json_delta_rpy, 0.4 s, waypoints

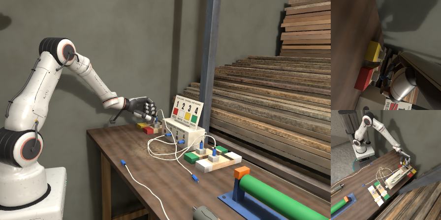R 663 407 75, 79 -47 -40, 53 85 5, 0, tips 25 53 154, 27 80 157, 9 64 89, -15 61 80, -32 59 72. Base. Camera 266 -809 443, 33 91 -24, 94 -33 5

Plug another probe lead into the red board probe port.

{"arm": {"position": {"x": -1.1, "y": -0.4, "z": -8.6}, "rotation": {"roll": -0.1, "pitch": 0.2, "yaw": 0.0}, "thumb": {"thumb_x": 3.5, "thumb_y": 21.2, "thumb_z": -11.9}, "index": {"index_x": 3.5, "index_y": -22.3, "index_z": -13.2}, "middle": {"middle_x": 0.0, "middle_y": 0.3, "middle_z": 0.8}, "ring": {"ring_x": -0.3, "ring_y": 0.3, "ring_z": -0.2}, "little": {"little_x": 0.6, "little_y": 0.0, "little_z": -0.2}}, "base": {"forward": 0.1, "left": 0.1, "turn_left": 0.0}}
